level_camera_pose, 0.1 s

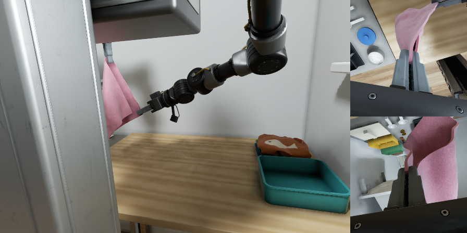R -154 172 823, -88 40 26, -29 0 -96, 3. L -257 -43 819, 2 100 0, 67 -1 -74, 3. Base. Camera 388, -1 24 97, 100 5 0
R462543456412540526471500404003 L436489455502600500567499426003 B500500500

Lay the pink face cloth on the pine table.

R465542456414545526471500404000 L436490456505600501563498422000
